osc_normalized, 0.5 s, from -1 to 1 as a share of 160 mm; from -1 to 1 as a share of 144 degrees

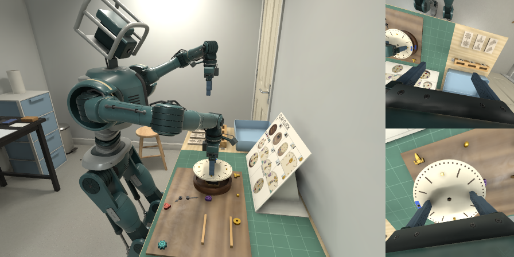R 460 -83 899, 0 -1 -100, -3 -100 1, 92. L 419 225 1158, 0 0 -100, 0 100 0, 110. Base. Camera 490 -903 1420, -13 91 -39, 99 14 -1

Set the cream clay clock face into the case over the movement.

[0.000, 0.001, -0.067, 0.004, -0.001, -0.001, -0.74, 0.000, 0.000, 0.000, 0.000, 0.000, 0.000, -1.00, 0.000, 0.000, 0.000]
